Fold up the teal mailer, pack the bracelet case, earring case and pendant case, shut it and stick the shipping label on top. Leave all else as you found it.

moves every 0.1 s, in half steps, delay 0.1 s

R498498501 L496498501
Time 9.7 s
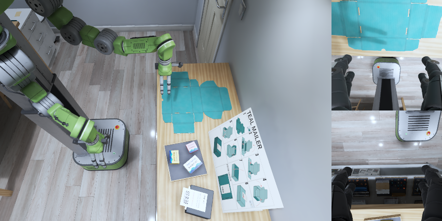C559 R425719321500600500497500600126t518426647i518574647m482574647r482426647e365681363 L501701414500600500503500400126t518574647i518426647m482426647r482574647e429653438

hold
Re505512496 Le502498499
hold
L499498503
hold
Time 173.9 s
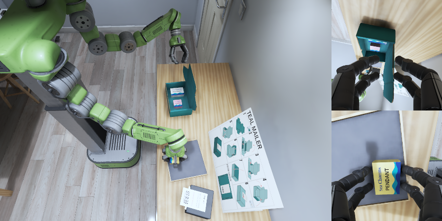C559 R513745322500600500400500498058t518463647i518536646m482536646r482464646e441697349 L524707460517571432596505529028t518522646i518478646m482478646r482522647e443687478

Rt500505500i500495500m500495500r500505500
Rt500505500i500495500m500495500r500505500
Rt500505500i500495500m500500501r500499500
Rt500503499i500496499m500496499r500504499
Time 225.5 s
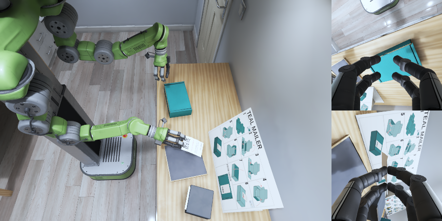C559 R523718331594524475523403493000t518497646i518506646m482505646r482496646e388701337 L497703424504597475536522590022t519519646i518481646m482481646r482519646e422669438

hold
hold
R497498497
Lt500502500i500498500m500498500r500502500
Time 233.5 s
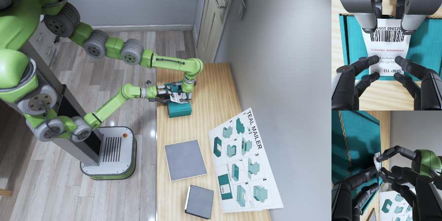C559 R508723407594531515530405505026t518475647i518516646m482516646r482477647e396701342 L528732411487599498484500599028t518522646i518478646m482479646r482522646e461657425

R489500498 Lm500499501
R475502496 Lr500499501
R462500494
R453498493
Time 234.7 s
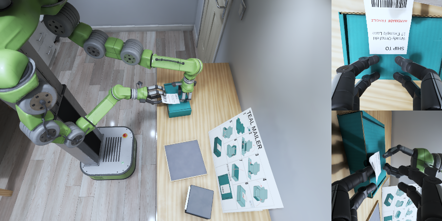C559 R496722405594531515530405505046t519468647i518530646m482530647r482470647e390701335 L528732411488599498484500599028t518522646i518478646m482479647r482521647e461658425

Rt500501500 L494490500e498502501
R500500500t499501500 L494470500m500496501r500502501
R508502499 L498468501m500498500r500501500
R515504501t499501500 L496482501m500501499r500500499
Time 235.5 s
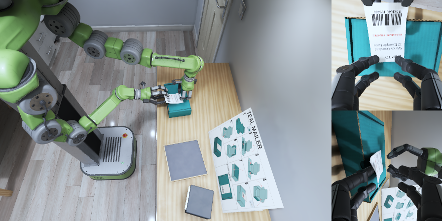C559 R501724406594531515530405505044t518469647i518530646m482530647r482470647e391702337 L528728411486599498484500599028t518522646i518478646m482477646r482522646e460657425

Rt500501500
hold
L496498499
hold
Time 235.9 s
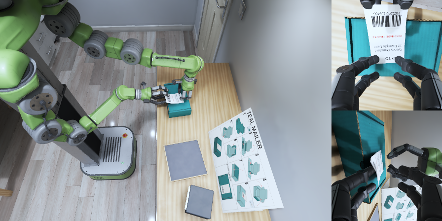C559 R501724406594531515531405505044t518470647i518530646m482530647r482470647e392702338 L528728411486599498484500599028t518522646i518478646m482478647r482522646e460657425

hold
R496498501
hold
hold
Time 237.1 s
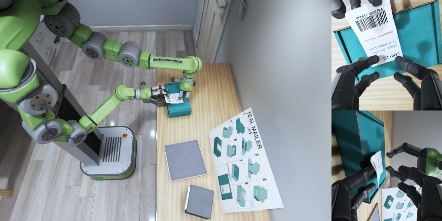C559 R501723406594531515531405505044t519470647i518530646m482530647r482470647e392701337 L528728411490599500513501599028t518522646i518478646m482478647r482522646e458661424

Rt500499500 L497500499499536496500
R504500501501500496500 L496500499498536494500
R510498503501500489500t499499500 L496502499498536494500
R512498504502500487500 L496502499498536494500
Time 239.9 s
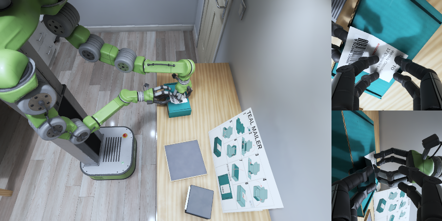C559 R506723407598512516512401502047t519467647i518530646m482530647r482470647e394704341 L527733411501600500577499563028t518521647i518478646m482478647r482521646e450672425

R487496498t500507498
Rt500509498 Lt501501500r500503502
Lt500501500
Li500499502
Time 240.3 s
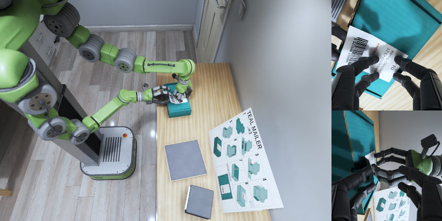C559 R505723407598512515512401502047t519467647i518530646m482530647r482470647e394704340 L527733411501600500577499563027t519521647i518478646m482478647r482521646e450672425

Rt500501500 Li500499502r500504502
Rt500496501
hold
hold
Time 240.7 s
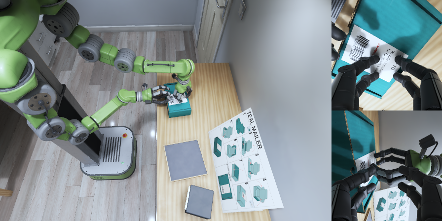C559 R504723407598512516512401502041t519473646i518530646m482530647r482470647e393704339 L527733411502600500577499563027t519522647i518479647m482478647r482521646e450672425

R500500500 Lr500504502
L500500500500500500500t499501500i500498501
hold
hold
Li500500499r500503501
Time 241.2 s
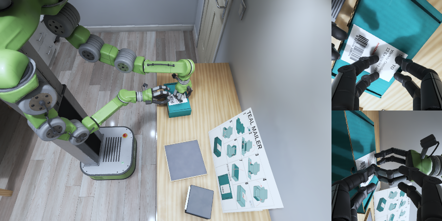C559 R504723407598512516512401502044t519470646i518530646m482530647r482470647e393704339 L527732411502600500577498563029t518523647i518477648m482478647r482522647e450672425

Lt500499500i500500499
R496498499
R475492489499500504500 L498494501i500500499r500503500
R447484476498500511500 L498486501
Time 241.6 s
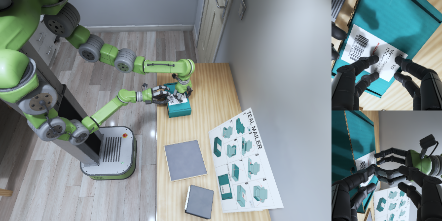C559 R504723407598513516512401502044t519470646i518530646m482530647r482470647e393704339 L527732411502600500577498563029t518522647i518477647m482478647r482523647e450672425

R443482450497500516500 L499484503500512500500r500501500
R458480428497500516500 L496490506500526500500r500498499
R473482416496500514500 L497496510502534499500r500497499
R481482413498500513500 L500498513502536499500
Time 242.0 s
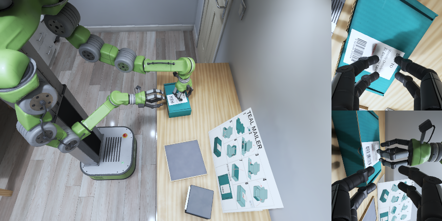C559 R495720398596522516522403504044t519470646i518530646m482530647r482470647e385701329 L527730411502600500583499556028t518522647i518478646m482478647r482525647e450672425

R483482413498502513500 L500498513502536499500
R484482417496502514500 L500498513500536500500
R487488443497500510500 L498500513500536500500
L498498513501536497500
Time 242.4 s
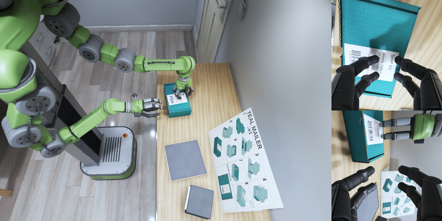C559 R491717380593533515532405505044t519470646i518530646m482530647r482470647e373696322 L527730414502600500594498533028t518522647i518478646m482478647r482522647e450673426

L499498509501524497500
L499498504500510500500
L498500501
hold
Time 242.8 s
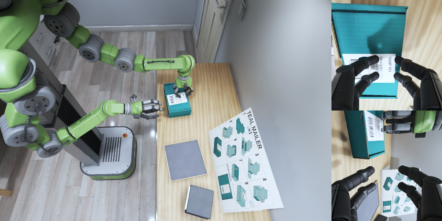C559 R491716377593534516534406506044t519470646i518530646m482530647r482470647e370695322 L527730416502600500599498516028t518522647i518478646m482478647r482522647e450673427

R497498499
hold
hold
L496498501
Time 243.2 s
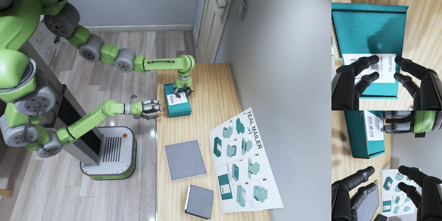C559 R491716377593534515534406506044t519470646i518530646m482530647r482470647e370695322 L527730415502600500599498516028t518522647i518478646m482478647r482522647e450673427

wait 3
L497502499t501496500i500504500m500504500r500496500
L495506498t501496499i500505499m500506499r500494499
L496510499t500488496i500517495m500518494r500482494
L496514501t500499500i500502500m500502500r500498500
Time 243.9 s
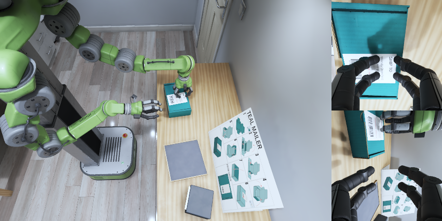C559 R491716377593534515534406506044t519470646i518530646m482530647r482470647e370695322 L527731415502600500599498516023t519519646i518480646m482480647r482520646e449674427

L498516501t500494498i500508497m500509497r500491497
L498516501t500505502i500494503m500493503r500507503
Li500495502
L496506499t500507503r500507502
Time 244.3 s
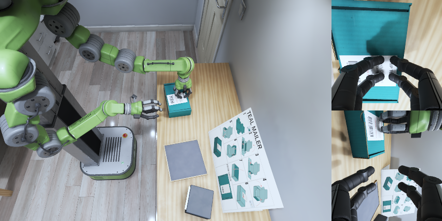C559 R491716377593534515533406506044t519470646i518530646m482530647r482470647e370695322 L527733415503600500599497516009t519513644i518488644m482489644r482511644e449674427

L496492493t500507503i500494502m500493502r500508502
L499478485t500507503i500494502m500493502r500507502
L504476469i500497501m500496501r500503501
L505488458t500499499i500500501m500499500r500500501
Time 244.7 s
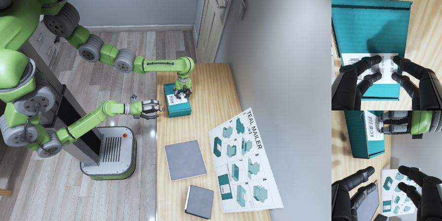C559 R490716377593534515533406506044t519470646i518530646m482530647r482470647e370695322 L527732414502600501599498516020t519519647i518482646m482483646r482518646e449674426

L502506468t500497499i500501500m500501500r500499500
L497514486
L497518499r500499500
L499520503
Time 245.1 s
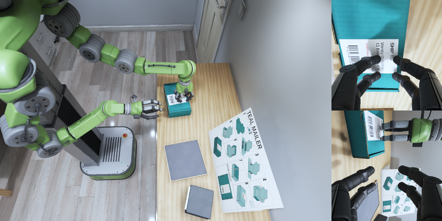C559 R491716377593534515534406506044t519470646i518530646m482530647r482470647e370695322 L528732408502600501599498516021t519518647i518481647m482481647r482519647e451672423

L499514503
L494512502i500501500m500501500
L485496501t500501500
L472480499
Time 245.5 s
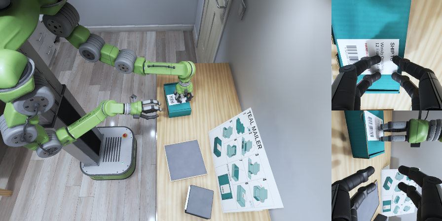C559 R490716377593534515533406506044t519470646i518530646m482530647r482470647e370695322 L528733408503600500599497516020t519518646i518482647m482482647r482518646e451672423

L454478495
L438488492
L427500491
L434502491
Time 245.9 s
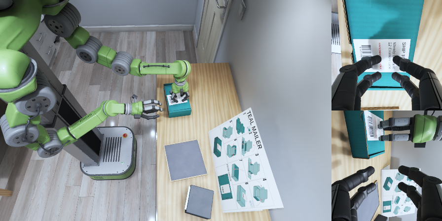C559 R491716377593534515534406506044t519470646i518530646m482530647r482470647e370695322 L520730406503600500599497516020t519518646i518482647m482482647r482518647e443677424

L458510493
L484518497
L498524501
L501522502
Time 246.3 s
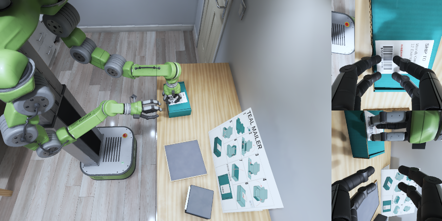C559 R490716377593534515533406506044t519470646i518530646m482530647r482470647e370695322 L511732405503600500599497516020t519518646i518482647m482482647r482518647e436681424

L496514501
L494512502
L494496508
L493480517
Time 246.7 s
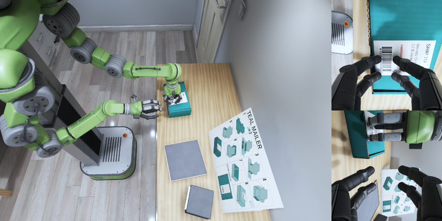C559 R490716377593534515533406506044t519470646i518530646m482530647r482470647e370695322 L512733405503600500599497516020t519518646i518482646m482482646r482517646e436681424

L493478534r500501500
L491488543
L490506533
L494514513
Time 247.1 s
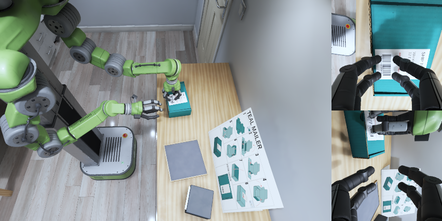C559 R491716377593534515534406506044t519470646i518530646m482530647r482470647e370695322 L510731411502600500599498516020t519518646i518482647m482482647r482518647e434681427

L497522503
R500500500 L500520500
L500514500
L498508501
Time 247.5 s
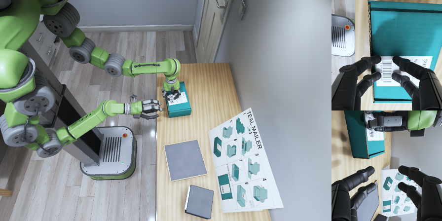C559 R490716377593534515533406506044t519470646i518530646m482530647r482470647e370695322 L510733413503600500599497516020t519518646i518482646m482482647r482518646e434683428

L496478506r500500501
L494442513498496501500
L487426536496488499500e495484516
L474436560492482503500
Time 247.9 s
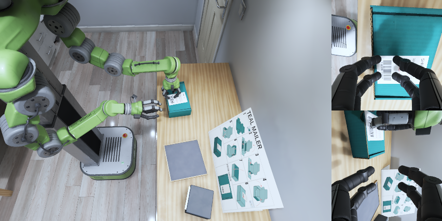C559 R491716377593534515534406506044t519470646i518530646m482530647r482470647e370695322 L510729414502600500598498517020t519518646i518482647m482482647r482518647e434681428

L465450577491478503500
L466454581491478503500
Re501502502 L467458583491476503500e472468537
L469458582491476503500
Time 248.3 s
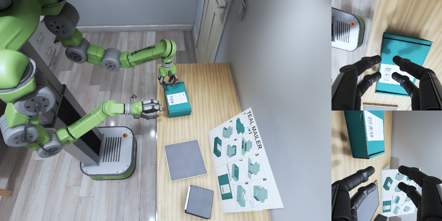C559 R490716377593534516533406506044t519470646i518530646m482530647r482470647e370695322 L504717427502600494595500531020t519518646i518482647m482482647r482518647e429678435

L469460582491476503500
L469462576491478503500
L478474548494486502500
L489490518
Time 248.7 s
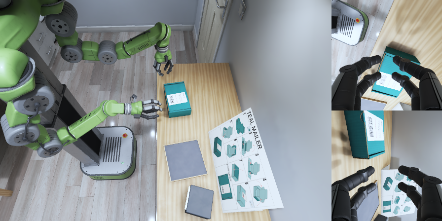C559 R491716377593534515534406506044t519470646i518530646m482530647r482470647e370695322 L498709444502599487588504546020t519518646i518482647m482482647r482518647e424672441

hold
hold
hold
L498498501
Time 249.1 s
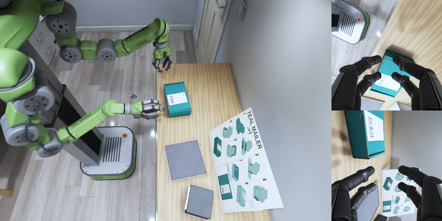C559 R491716377593534515534406506044t519470646i518530646m482530647r482470647e370695322 L497708446502599486587505548020t519518646i518482647m482482647r482518647e423671442

hold
hold
hold
hold
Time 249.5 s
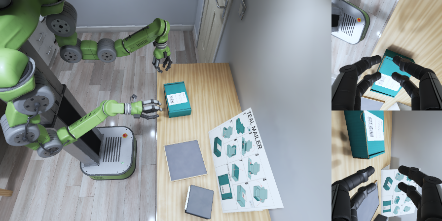C559 R491716377593534515533406506044t519470646i518530646m482530647r482470647e370695322 L497708446502599486587505548020t519518646i518482647m482482647r482518647e423671442

hold
hold
hold
hold
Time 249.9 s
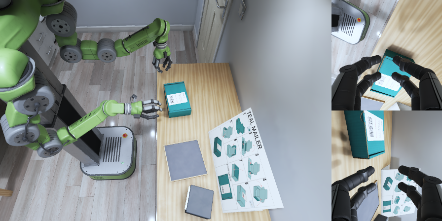C559 R491716377593534515534406506044t519470646i518530646m482530647r482470647e370695322 L497708446502599486587505548020t519518646i518482647m482482647r482518647e423671442

hold
hold
hold
hold
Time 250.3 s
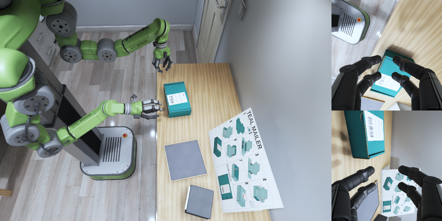C559 R491716377593534515534406506044t519470646i518530646m482530647r482470647e370695322 L497708446502599486587505548020t519518646i518482647m482482647r482518647e423671442

done
